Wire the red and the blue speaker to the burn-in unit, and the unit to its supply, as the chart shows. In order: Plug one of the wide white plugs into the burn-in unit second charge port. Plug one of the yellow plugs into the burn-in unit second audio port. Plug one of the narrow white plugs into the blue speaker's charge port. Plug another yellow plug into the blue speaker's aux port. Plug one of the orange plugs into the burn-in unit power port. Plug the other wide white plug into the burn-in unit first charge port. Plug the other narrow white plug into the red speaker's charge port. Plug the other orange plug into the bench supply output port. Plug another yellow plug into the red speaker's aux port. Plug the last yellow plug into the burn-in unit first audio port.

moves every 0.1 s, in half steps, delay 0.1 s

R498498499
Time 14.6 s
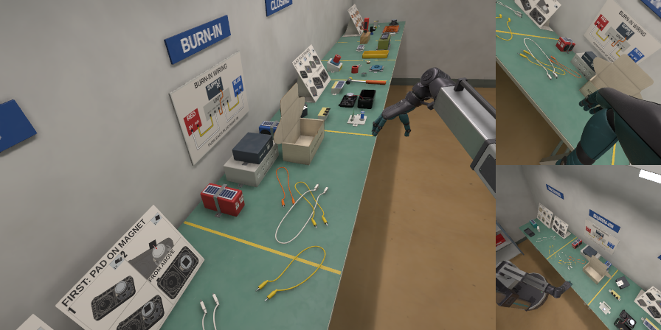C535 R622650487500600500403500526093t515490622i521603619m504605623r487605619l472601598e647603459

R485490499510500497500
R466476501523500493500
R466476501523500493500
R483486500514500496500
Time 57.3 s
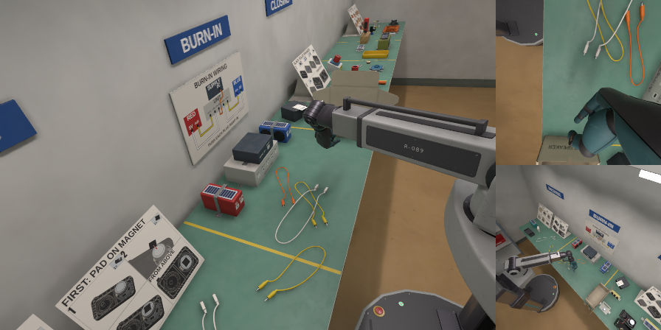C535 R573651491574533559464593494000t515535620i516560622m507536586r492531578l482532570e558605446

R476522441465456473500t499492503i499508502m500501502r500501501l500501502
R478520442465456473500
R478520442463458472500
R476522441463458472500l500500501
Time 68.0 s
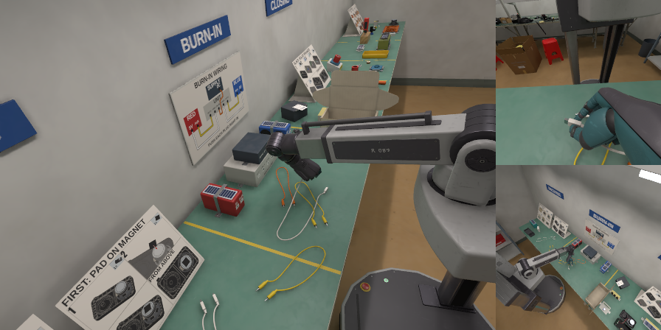C535 R544674473527577558565530430000t517542621i516563622m507533571r492529565l483531557e529623447

R490500522525548532500t501508497i501492498l501500500
R490502522523550531500t501510496i501490498m500500499r500500498
R488502521521550531500t501511495i501488497
R488500521519552530500t502513495i502487497
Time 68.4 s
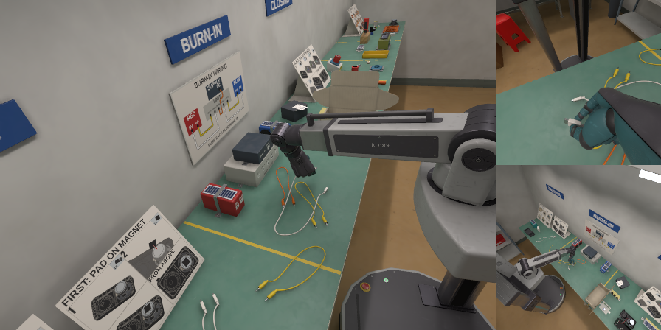C535 R542674477532572562526556421000t517543621i516563622m507533571r492529564l483531557e533619452

R488500521516554529500
R490500522514554526500
R491500520512554525500i501486496
R491500520511556525500
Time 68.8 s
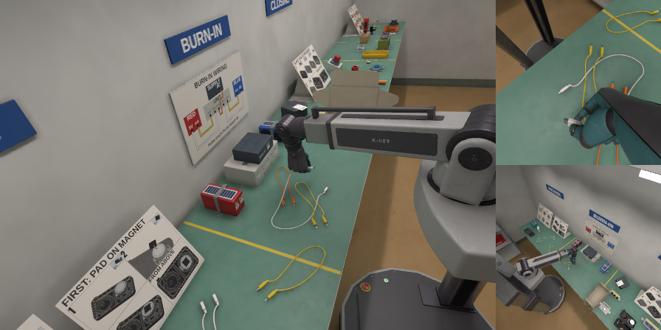C535 R540674482542573554477566429000t517543621i516562622m507533571r492529564l483531557e540615460

R490500522507558523500
R490500522505558523500
R492500523503558522500
R493500521501558522500
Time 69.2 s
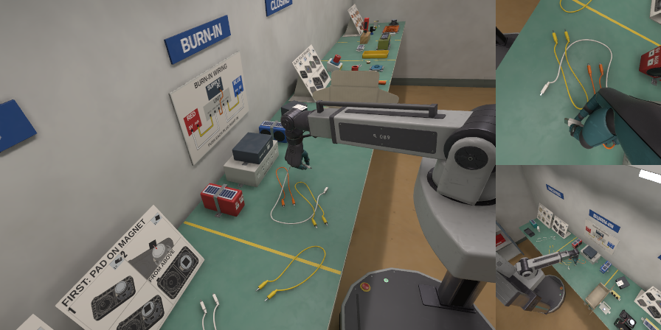C535 R539674486550579536439562451000t517543621i516562622m507533570r492529564l483531557e545613466

R493500521498560518500
R492500523496560518500
R492500523494560517500
R495500521492560516500t501511495i502487496
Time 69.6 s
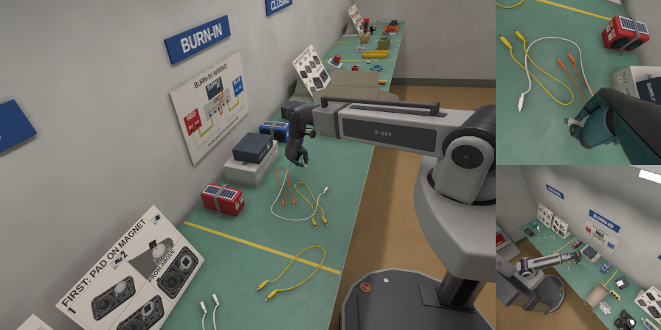C535 R537674489551585514418553479000t517543621i516562622m507533570r492529564l483531557e548613471

R493500521490560516500t501513495i502486496
R495500521487560514500t501511496i502488497
R495502521485558514500t501510496i502490497
R497502522483558511500t501512495i502488497
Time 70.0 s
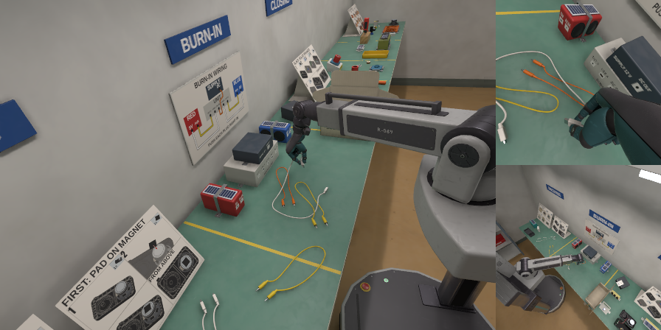C535 R536674493541590486411543515000t517543622i516562622m507533570r492529564l483531557e554613478

R497502522482558511500t500506497i501493498
R495502521480558510500t499505498i500496499
R497504522476558509500
R497504522474558508500
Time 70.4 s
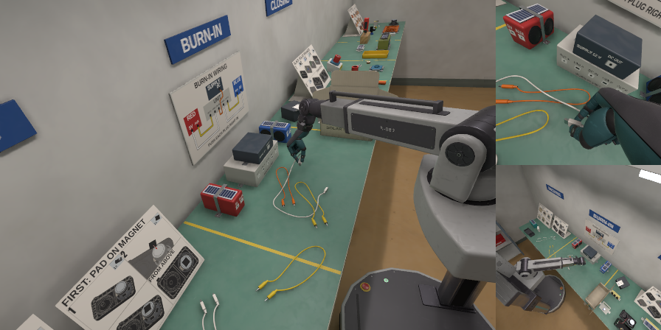C535 R535675497518587455424541549000t516542622i516563622m507533571r492529564l483531557e561616487

R497504522474556508500
R495504520472554507500t501506498i501495499
R495506520469554504500t501505498i501496499
R495506520467554504500i501495499
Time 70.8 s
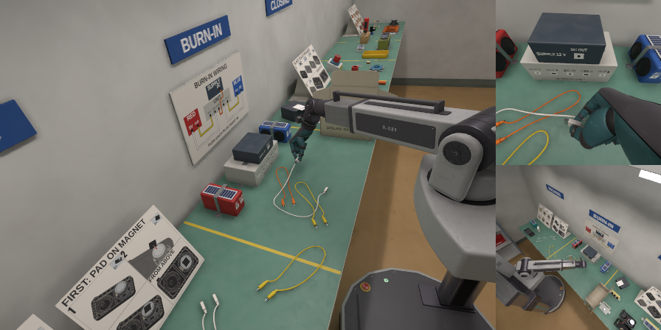C535 R533675500494577437443549566000t516542622i516563622m507533571r492529564l483531557e565619492

R496506518465552503500t501507497i501493498
R496506518463552502500t501509497i501491498
R495508520463550502500t501507498i501493499
R494510517462548500500t500505498i500495499
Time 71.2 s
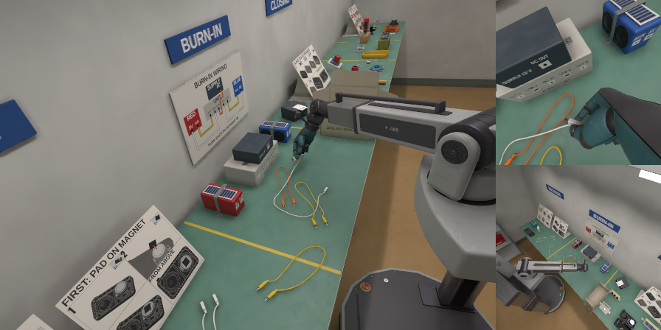C535 R532676504465558427469567568000t517543622i516563622m507533570r492529564l483531557e570623499

R494510517460548499500t500504498i500496499
R492508516458546500500t500505498i500495499
R492510516456546500500t500507497i501493498
R492510518454544497500t500505498i501494499
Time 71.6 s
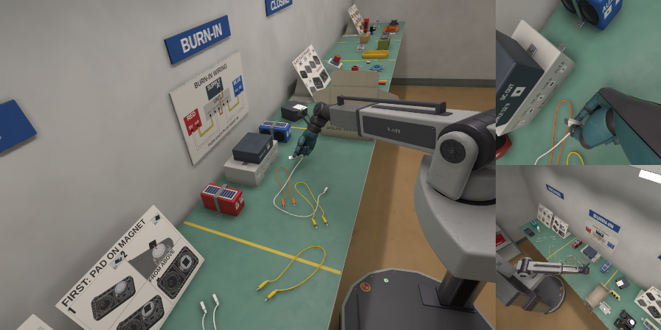C535 R529677508439536429490585551000t517543622i516563622m507533570r492529564l483531557e573629504

R488512517453542496500t501507497i501493498
R486514516453540496500t501509497i501491498
R486514516455536495500t501511496i502489497
R484514516461530495500t501512495i502488497
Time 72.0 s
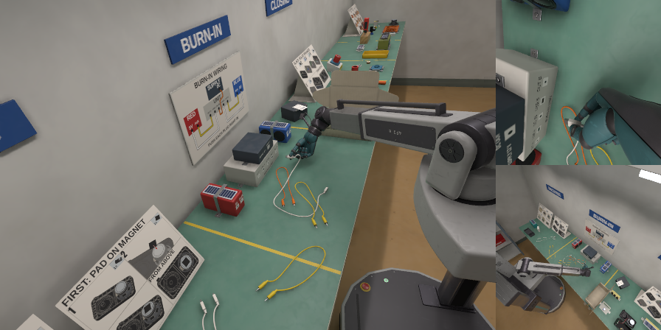C535 R526679512417513445505599515000t517543622i516562622m507533570r492529564l483531557e575638510

R480516514473520497500t501514494i502486496
R478516514485510499500
R486510510t501511495i502489497
R494504504500502500500t500505498i501494499
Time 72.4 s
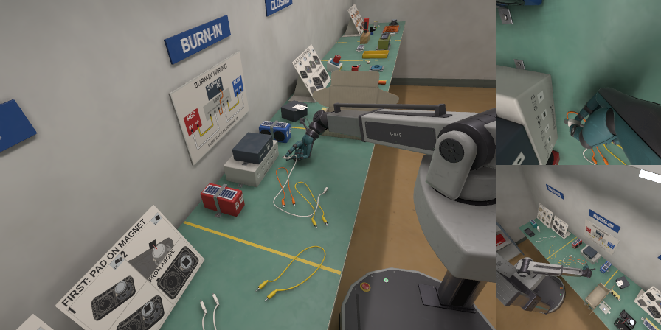C535 R523682515413506452507600501000t517543622i516562622m507533570r492529564l483531557e574642513

R498500499t500504498i501496499
Ri500496499
Rm500500501l501500501
Rr499500499
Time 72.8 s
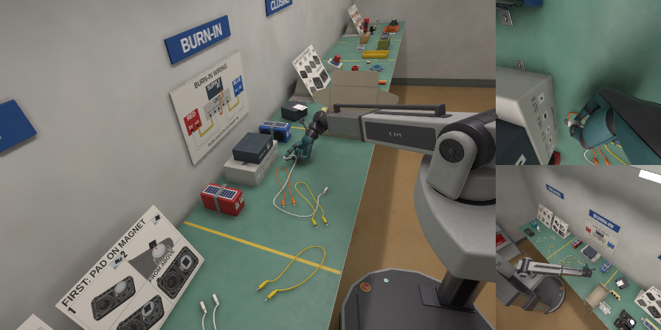C535 R522682516412507453507600501000t517542622i516563622m507533571r492529564l483531557e574642513

hold
R496500499
hold
hold
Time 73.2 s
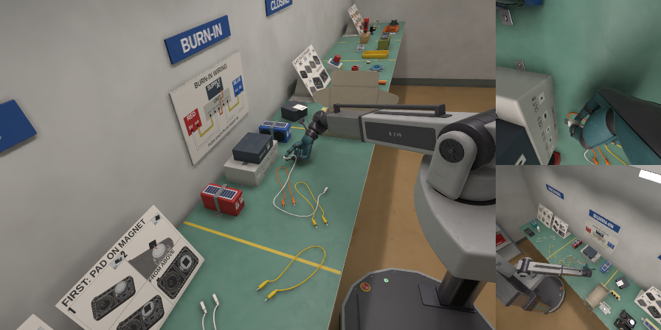C535 R522682515412507453507600501000t517542621i516563622m507533571r492529564l483531557e573642513

hold
hold
hold
hold
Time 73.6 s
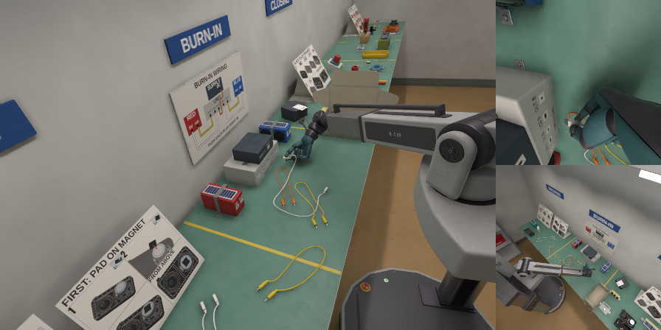C535 R522682515412507453507600501000t517542621i516563622m507533571r492529564l483531557e573642513

R486500504499502502500
R477502507501504503500
R472506507503504503500
R472506507505506504500t499508497i500498499l500500502
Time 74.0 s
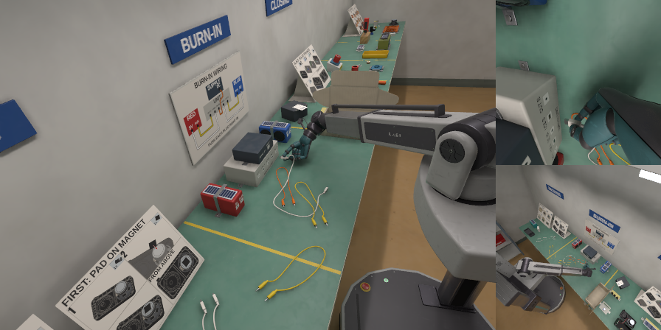C535 R518683517411505454505600502000t517542621i516563622m507533571r492529564l483531557e571643514

R472504507504506506500
R474502508502504505500
R479502506501502503500
R485502506502502501500
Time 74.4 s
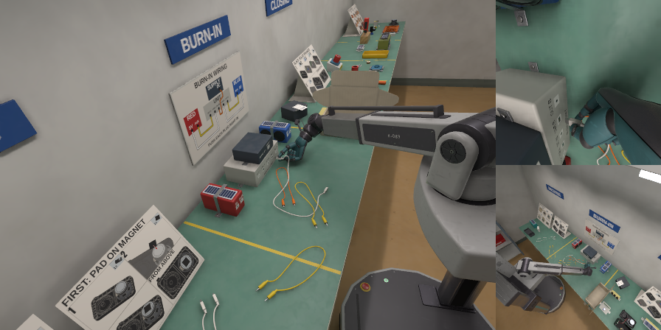C535 R513683518410503457502600504000t516544621i515565622m507533571r492529564l482531557e568645514

R490502505
R490500503
R491500501
R491500501498500499500
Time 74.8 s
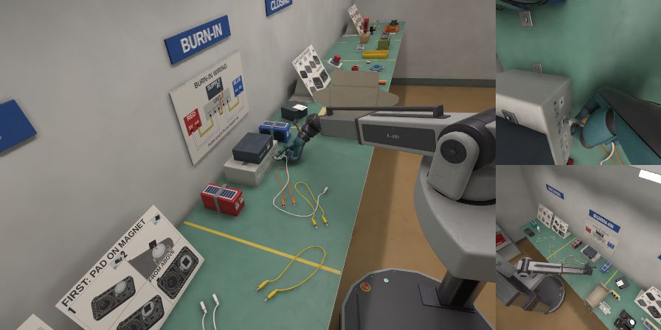C535 R512683519410504457502600505000t516545621i515565622m507533571r492529564l482531557e566645514

R490498503493500496500
R489498502487500494500
Rt501507497i501493499l501500501
R494500500496500499500t501509496i501491499m500499499l501500500
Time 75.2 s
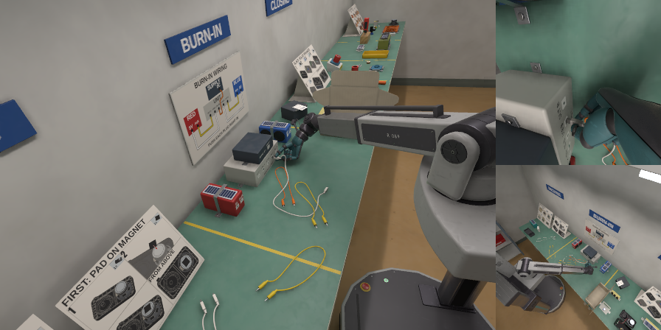C535 R510683520410504457505600499000t515545621i515565622m507533571r492529564l482531557e564645516

R497500501t501507497i501493499
R497500501t501509497i501492499
Rt502513494i502487497
R495500502497500497500t504521489i504477493m500500501l501500501
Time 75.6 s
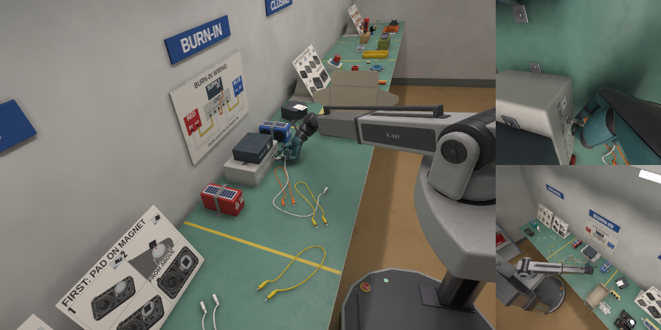C535 R510683520410504457505600498000t515545621i515565623m507533571r492529564l482531557e564645517

R492502504491502495500t505529482i506468488m500499500
R490502505484502492500t505529482
R485500506480500491500m500499499l501500500
R485498507486500493500
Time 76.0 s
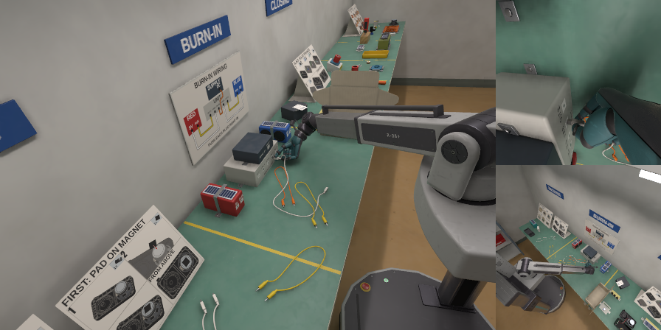C535 R509683520410504457510599487000t513547620i515564622m506533571r492529564l482531557e562645520

R484498505
R484500505
R484500505
hold
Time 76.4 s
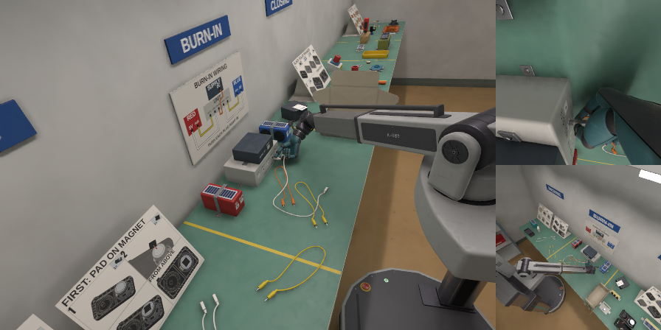C535 R509683521410504457512598484000t510548619i515565623m506533571r492529564l483531557e561645522

hold
hold
R494500500494502498500
R498500499487502495500
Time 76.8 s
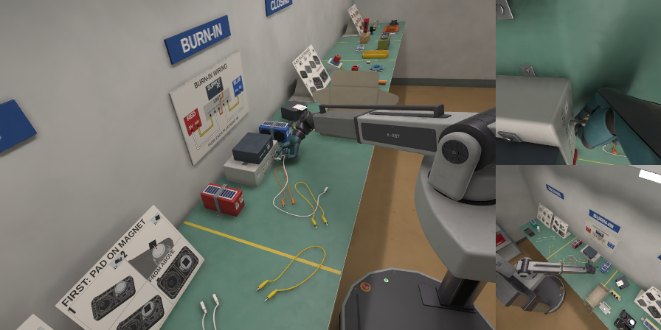C535 R509683521410504457513598482000t510548619i515565623m506533571r492529564l483531557e560645522

R494500500489500496500
R489498502
R484498505
R481498506
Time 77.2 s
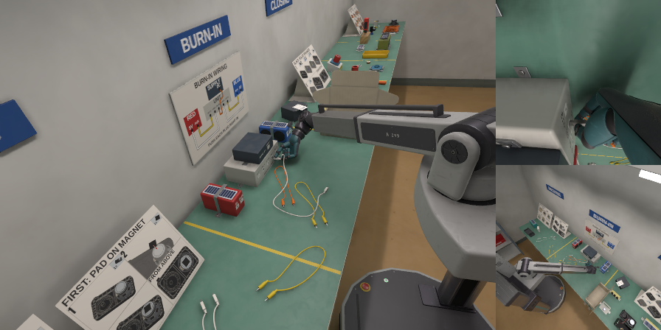C535 R509683521410504457515596477000t510548619i515565623m506533571r492529564l483531557e560645523

R482498504
hold
hold
R494500500
R499500496
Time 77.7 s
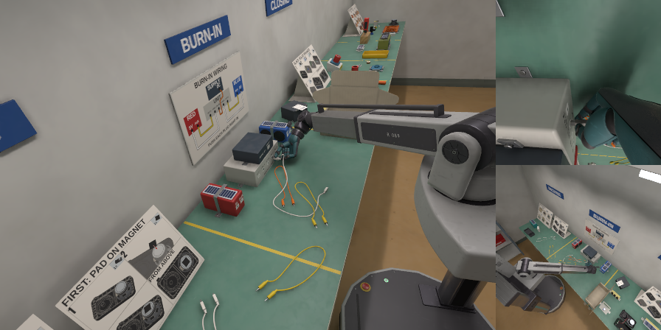C535 R508683521410504457515596477000t509549618i515565623m506533571r492529564l483531557e559645524

R496500499
R491500501
R485498506
R481498506
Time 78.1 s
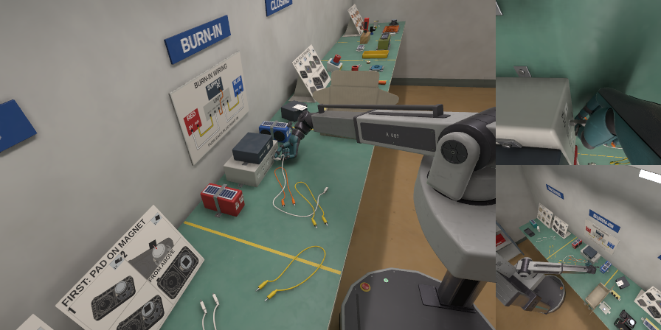C535 R508683521410504457515596477000t509549618i515565623m506533571r492529564l483531557e559645524

R481498506
hold
hold
hold
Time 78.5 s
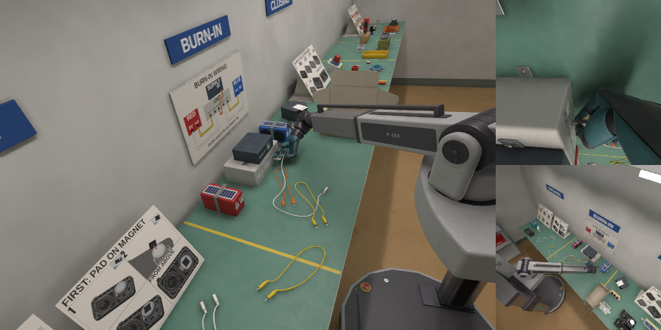C535 R508683521410504457515596477000t508549618i515565623m506533571r492529564l483531557e559645524

R493500502
R501500498
R506500496
R508502496
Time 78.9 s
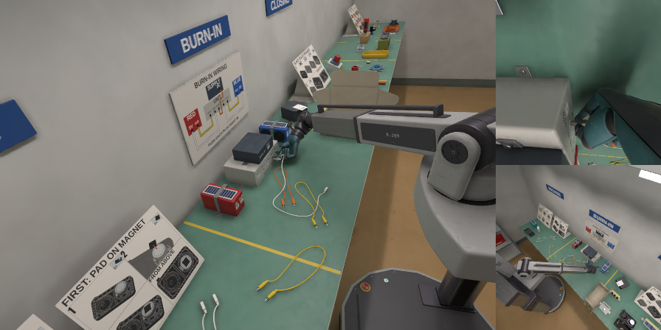C535 R508683521410504457515596477000t510548619i515565623m506533571r492529564l483531557e559645524

R508502496t509524487i505471490m501499499r500500498
Rt507516493i503480494l501500500
Rt507511496i502487497
Ri502487497
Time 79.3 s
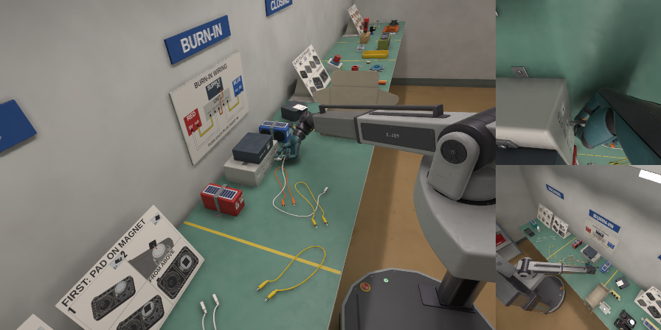C535 R509684520410504457515596477000t511546620i516564622m506533571r492529564l483531556e561646523

Rt506514495
Rt505514494
hold
hold
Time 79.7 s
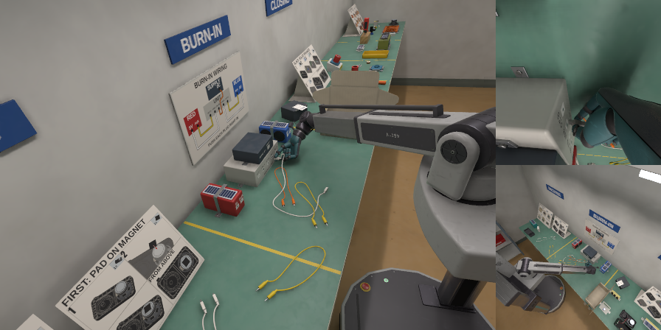C535 R510684520410504457515596477000t513546621i516564623m506533571r492529564l483531556e561646523

R503500499
hold
hold
hold
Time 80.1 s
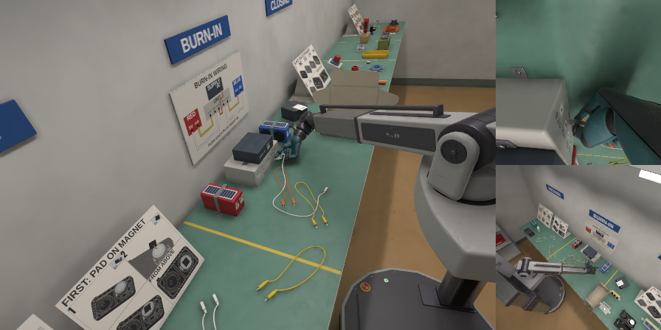C535 R510684520410504457514596478000t513546621i516564623m506533571r492529564l483531556e561645522

R501500498511500504500t504512495i501488497
R503500497520500509500t504510496i501490498
R503498497523500512500t504509496i501491498
R501498496524500510500t503509497i501491498
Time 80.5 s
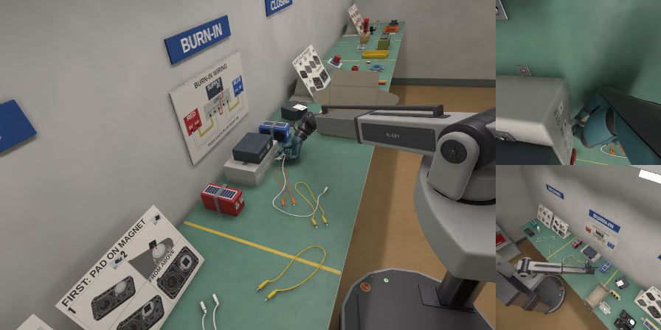C535 R511683520410503457509599489000t513545621i516565623m506533571r492529564l483531556e564645519

R501500496524498510500t502508497i500492498
R501500496522498510500
R504500495514500507500i501493499
R508500494t502508497i501493499
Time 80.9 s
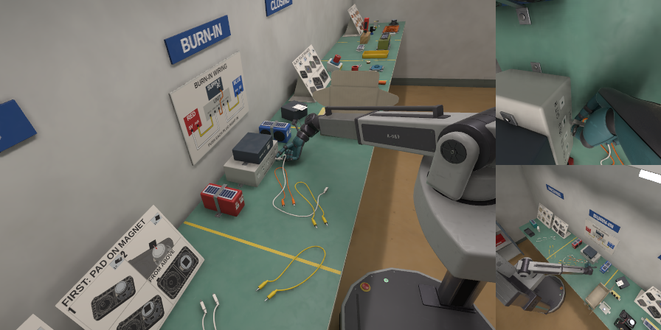C535 R512683519410504457502600504000t514545621i515565622m507533571r492529564l483531556e566645514

R511502493l501500501
R513502492t501508497m500499499r500500499
R516500491i501494499m500499500
R518500491l501500502
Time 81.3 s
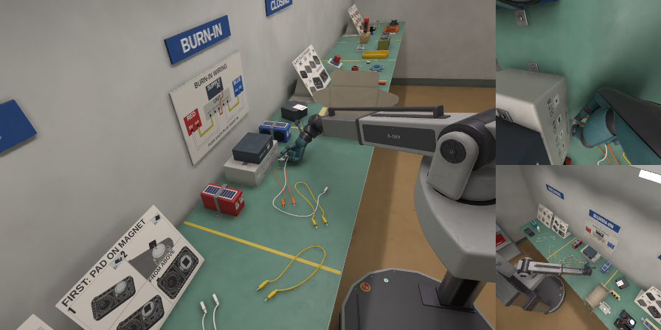C535 R515683517410504457502600505000t513544621i516564623m506533571r492529564l483531556e569645512

R511500493
hold
hold
hold
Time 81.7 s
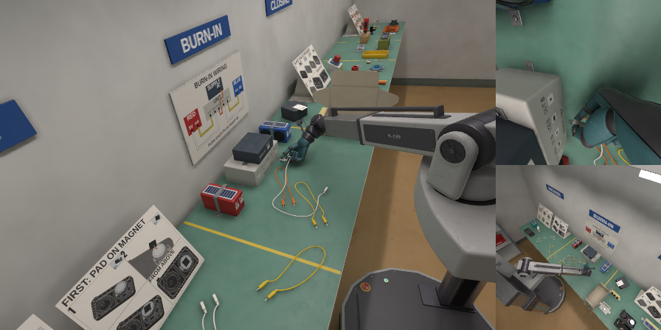C535 R516683516410504457502600505000t513544621i516564623m506533571r492528564l483531557e571645511

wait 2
R512500496505498498500
R526500492515496494500
R530498493529494491500
R525498494540490488500i500493499r499501499
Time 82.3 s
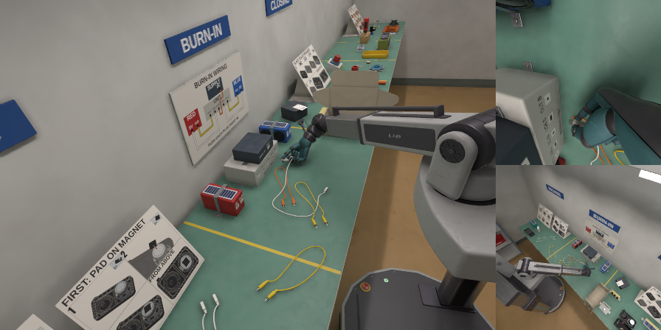C535 R519684516410507456503599509000t513544621i516564623m506533571r492528564l483531557e573644510

R522498497549488485500t501511495i501491498
R522496499554486485500t501513495i501489498m501499499l501500500
R521494501554486485500t502514494i502487497
R521496501555486483500t502515493i502485496r500500498
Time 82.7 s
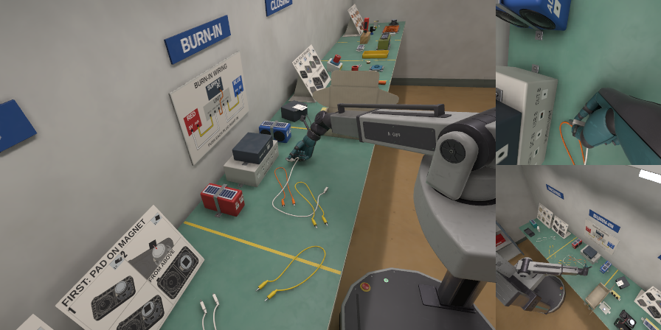C535 R526684515417535456511587548000t513545621i516564623m507533571r492529564l483531557e575635498

R519498500555486483500t502517492i502484496
R517498500555488483500
R517502500556488485500t503517492
R518504502556486485500m500499499
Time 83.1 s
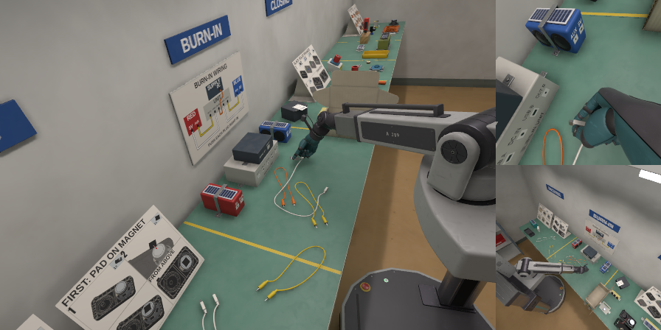C535 R531684516428560467513559579000t512545621i516564623m507533571r492529564l483530556e575631485

R518508502554486485500
R515510499552488484500
R513514498545490486500
R511516499537492490500
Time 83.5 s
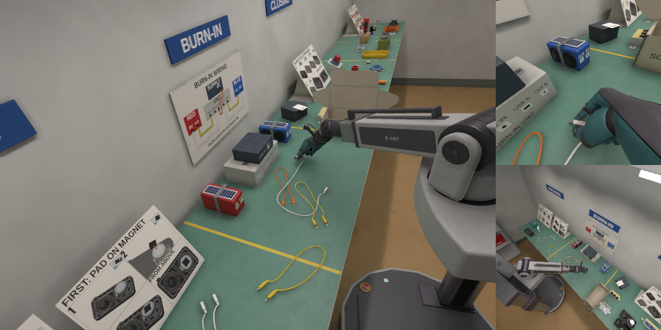C535 R535686517438577487508523597000t512545621i516564623m506533571r492529564l483530556e577635474

R506522500525496494500
R503522499514498496500
R500516500t503514494i501487497
R500506500t502509497i500493499
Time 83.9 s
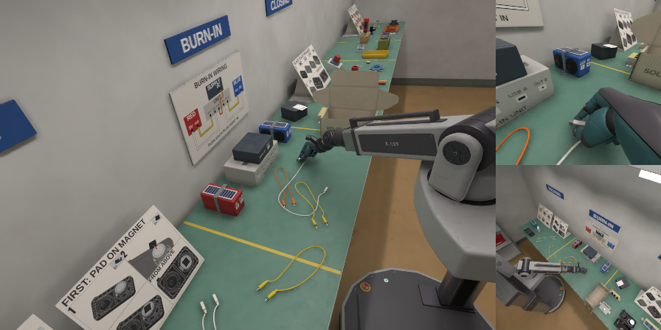C535 R537691517442581498505507600000t512545621i516564623m506533571r492529564l483530556e578640470

Rt502507497i500495499
Rt502508497l500500501
Rm501499500r499500499
Rt502507497i501496499
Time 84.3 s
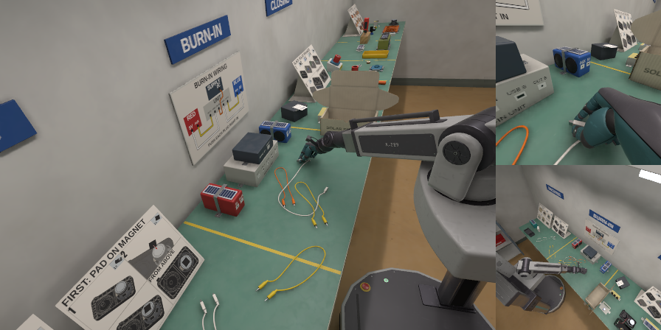C535 R537691517442581498506507600000t512544621i516564622m506533571r492529564l483530557e578640470

R497500501t500502499i500499500m500499500r500500499l501500500
R499500502t499500500i500501500m499500500r501500500l501500500
R508496501500498500500t500499500
R519490500i500501500
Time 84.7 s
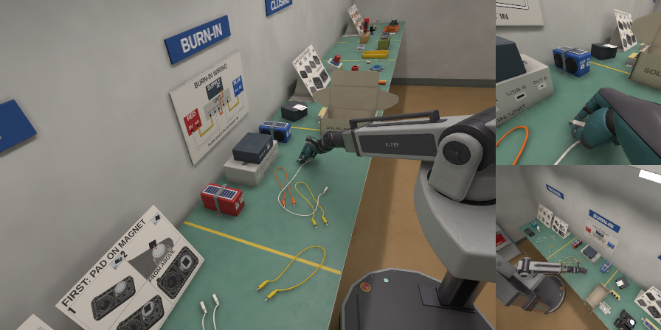C535 R538691517442581497505507600000t512543622i516565623m506533571r493529564l483530556e579639470

R525484500t500499500m501500500
R529478502t500497499i500503500
R529474502t500493500i499505500m500500504r499500503l500500503
R527474501t501490500i499504500m500501506l500501508
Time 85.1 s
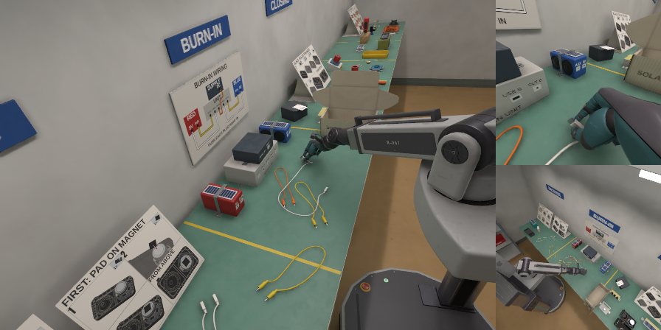C535 R544687517442581497505507600000t512541621i516567623m507533572r493529564l483530556e584635470

R517484500t502492501i499501500m500502510r499501509l500500507
Ri500499500m500501506l500501509
Ri500498500
Rt501499500i500497500m500501503r500501503l500502505
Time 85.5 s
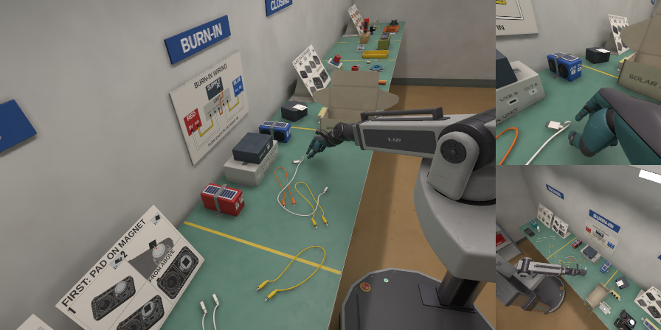C535 R547684517442581497505507600005t514532622i515568623m506535581r492530573l482531566e586634469

Ri500497500m500501503r500501503l500502504
Rm500501503l500501502
Rt500495501i500505500m500500503
Rt500483502i500518500m500500503
Rt500470502i500530498r499500501
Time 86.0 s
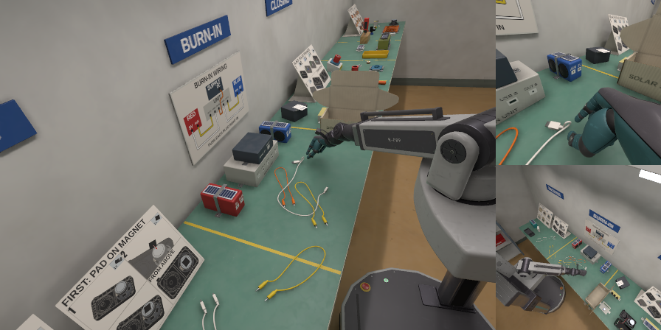C535 R547684517442581497505507600006t515530622i515566623m506536584r492531577l482532569e586634469

Rt501469500i501531496m500501501l501500501
Rt500474498
Ri500510497l500500501
hold
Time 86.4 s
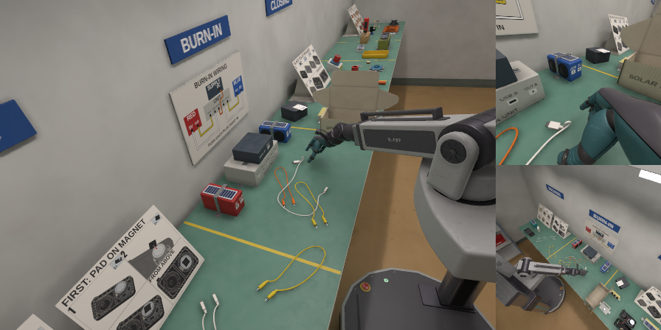C535 R547684517442581497505507600060t515494623i516601619m506536587r491531578l482532570e586634469

Rt500498499
R497496501501500498500t500502500i500498501
R488480504504496495500t500505500i500495502
R477468507506490489500t500508500i500492502
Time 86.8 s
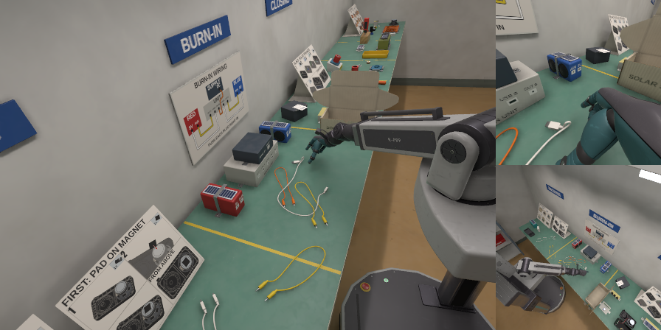C535 R547683517442582497505507600063t515491622i515602619m506537587r491531578l481532570e585632470

R471490509509486486500t500510500i500491503
R471520511510484484500t500510499i499491500
R480536508508488490500t500510494i499491495
R491538501504496495500t500511488i500491490
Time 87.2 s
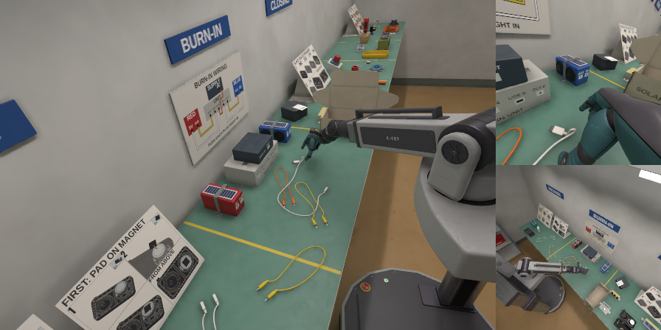C535 R542683520451587497495500600046t515503622i515591621m506537587r491531578l481532570e580633472

R498524499t500509487i501491486
R498508499t501509490i502490489
Rt502509493i502490493
Rt502510495i502490497
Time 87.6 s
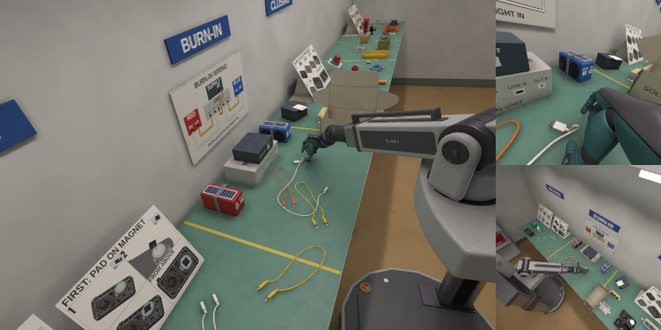C535 R541688519452588498494499600029t515514609i516580608m506537587r491531578l481532570e579636472

Rt501510497i501494499
Rt500505499i500495500
Rt500504500i500497500
Rt500500499i500498499r500500499
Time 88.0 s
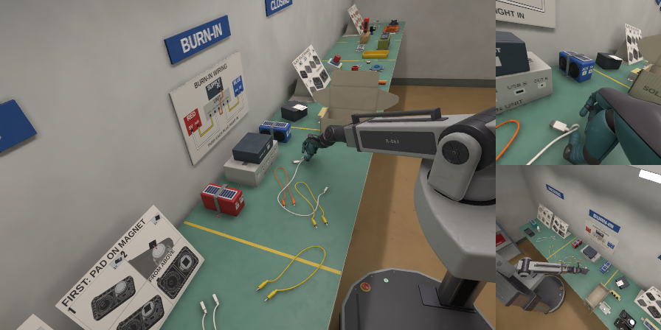C535 R541688519452588498494499600013t517526604i517570605m506537587r491531578l481532570e579636472

Rt500497500i500499500
R487504500t500501500
R471508498500498500500t500502499i500497499
R458510498t500499500i500499500
